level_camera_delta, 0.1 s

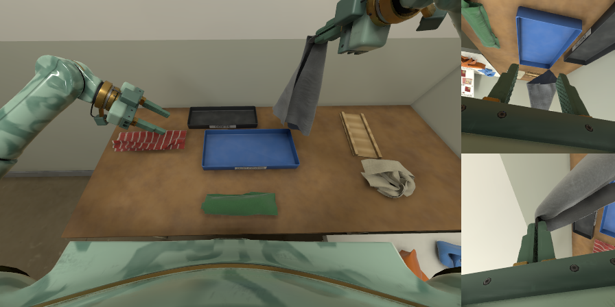R 201 148 397, -20 63 75, 2 77 -64, 3. L -202 340 323, 73 69 4, -1 -5 100, 56. Base. Head 0 58. Camera 545, 0 85 53, 100 0 0

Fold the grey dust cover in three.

R471485490505498501501 L504496501499500495503 B500500500 E500500
